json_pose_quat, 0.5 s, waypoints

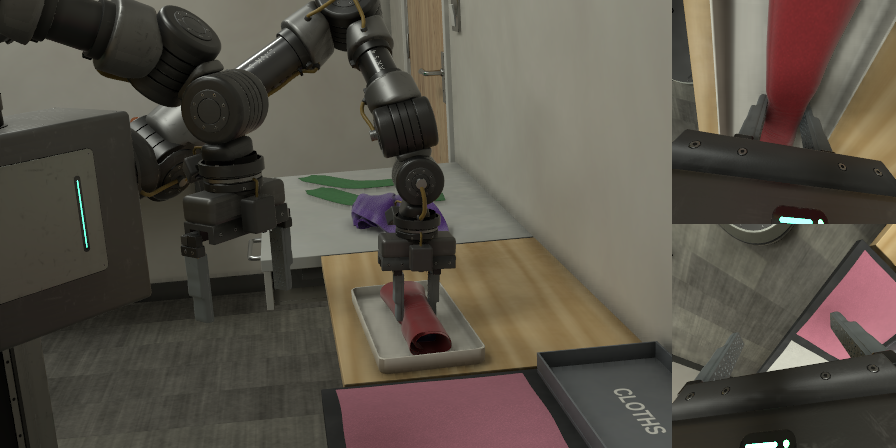R 454 60 202, 0 0 -100, 0 100 0, 110. L 369 483 30, -5 -5 -100, 69 72 -7, 39. Base. Camera 1196 -618 532, -64 72 -25, 76 65 -7
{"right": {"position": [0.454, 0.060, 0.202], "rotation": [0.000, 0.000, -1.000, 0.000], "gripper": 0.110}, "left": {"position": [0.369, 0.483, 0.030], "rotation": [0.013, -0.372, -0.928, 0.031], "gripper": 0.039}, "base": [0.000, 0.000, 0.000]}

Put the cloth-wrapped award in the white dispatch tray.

{"right": {"position": [0.453, 0.059, 0.202]}, "left": {"position": [0.379, 0.493, 0.026], "rotation": [-0.002, -0.372, -0.928, -0.001], "gripper": 0.029}}
